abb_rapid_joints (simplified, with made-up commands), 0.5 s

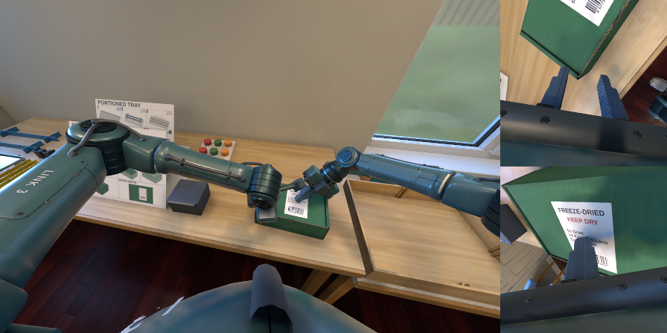R joints 74 39 -95 73 120 -60 28, 515 -135 93, -10 59 -80, -16 -81 -57, 0. L joints 87 15 -104 109 57 -77 17, 433 -17 143, 41 -7 -91, -91 -13 -40, 40. Torso joints 448. Base. Camera 112 6 584, 75 6 -66, 8 -100 0
T_ROB_R: MoveAbsJ [74.4,39.0,-95.1,73.4,120.1,-60.3,27.6], v10, fine, tool0;
T_ROB_R: g_MoveTo 0.0;
T_ROB_L: MoveAbsJ [86.6,15.0,-103.6,108.8,56.6,-76.6,17.3], v10, fine, tool0;
T_ROB_L: g_MoveTo 40.0;
Set_torso [448.0];
Set_base [0.0,0.0,0.0];

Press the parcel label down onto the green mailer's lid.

T_ROB_R: MoveAbsJ [74.9,41.1,-95.4,78.2,118.9,-59.2,29.8], v40, fine, tool0;
T_ROB_R: g_MoveTo 0.1;
T_ROB_L: MoveAbsJ [87.3,28.6,-98.3,98.3,79.0,-76.4,0.7], v300, fine, tool0;
Set_base [0.1,0.0,0.0];
